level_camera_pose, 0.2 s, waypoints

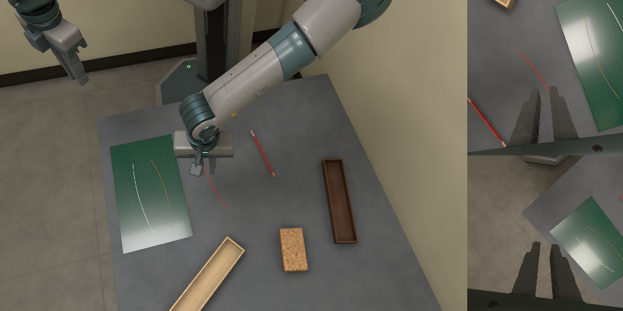R -334 633 498, 0 100 0, 82 0 -57, 16. L -34 794 337, 1 100 1, -100 1 -2, 16. Camera 1700, 4 90 43, 100 -4 0
R416658375500600500582500443016 L491698334501600501400501498016

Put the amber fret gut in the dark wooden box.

L476706332500600500402500482016
